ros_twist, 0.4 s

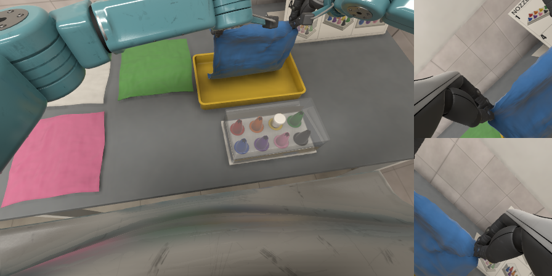R 569 -307 195, 26 0 -96, 96 -1 26, 0, tips 14 42 125, 21 46 124, 6 52 126. L 572 -104 196, 26 0 -97, -96 1 -26, 0, tips 16 -38 125, 22 -50 125, 5 -44 124. Base. Head -9 66. Camera 118 -9 547, 40 -6 -91, -15 -99 0

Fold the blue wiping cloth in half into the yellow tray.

right_twist: {linear: {x: -0.053, y: 0.001, z: -0.047}, angular: {x: -0.01, y: 0.07, z: 0.00}}
right_gripper: {position: 0.000}
right_thumb: {thumb_x: 0.000, thumb_y: 0.000, thumb_z: 0.000}
right_index: {index_x: 0.000, index_y: 0.000, index_z: 0.000}
right_middle: {middle_x: 0.000, middle_y: 0.000, middle_z: 0.000}
left_twist: {linear: {x: -0.055, y: -0.001, z: -0.048}, angular: {x: 0.00, y: 0.07, z: 0.00}}
left_gripper: {position: 0.000}
left_thumb: {thumb_x: 0.000, thumb_y: 0.000, thumb_z: 0.000}
left_index: {index_x: 0.000, index_y: 0.000, index_z: 0.000}
left_middle: {middle_x: 0.000, middle_y: 0.000, middle_z: 0.000}
cmd_vel: {linear: {x: 0.000, y: 0.000}, angular: {z: 0.000}}
head: {pan: 0.00, tilt: 0.00}
